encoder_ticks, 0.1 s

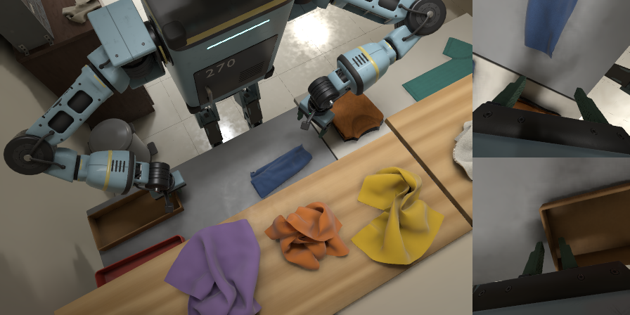R joints 82 76 -118 128 55 -59 64, 234 -351 42, -5 0 -100, -1 -100 0, 28. L joints 92 47 -117 133 60 -71 17, 274 191 100, 0 0 -100, -97 -25 0, 90. Torso joints 498. Base. Camera 610 -234 1045, -35 13 -93, 47 88 -6
2976,2910,705,3502,2670,1377,2773,28,3095,2581,720,3559,2734,1240,2245,90,498,0,0,2048

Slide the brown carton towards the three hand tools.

2976,2910,705,3502,2670,1378,2774,24,3095,2581,720,3559,2734,1240,2245,90,498,0,0,2048
